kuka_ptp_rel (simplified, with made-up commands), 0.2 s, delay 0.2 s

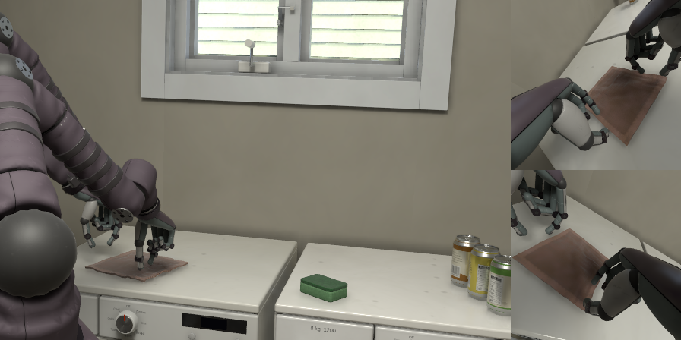R joints -91 67 -48 114 -65 -23 103, 436 292 43, -6 10 -99, 82 57 0, 16, tips 15 19 139, 15 65 140, 6 35 80, -9 32 70, -23 32 63. L joints -11 2 -54 124 47 24 -85, 381 451 63, 0 -10 -100, -100 -2 0, 16, tips 15 -19 139, 15 -65 140, 7 -35 80, -9 -32 70, -22 -32 63. Torso joints 517. Camera -119 -981 467, 56 82 -14, 83 -56 4

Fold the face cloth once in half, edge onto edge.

R: PTP_REL {A1 0.18, A2 -0.13, A3 0.03, A4 -0.05, A5 0.00, A6 -0.30, A7 -0.40}
R: GRIP(16.1)
L: PTP_REL {A1 -0.26, A2 -0.29, A3 0.20, A4 0.50, A5 -0.31, A6 -1.08, A7 0.67}
L: GRIP(15.8)
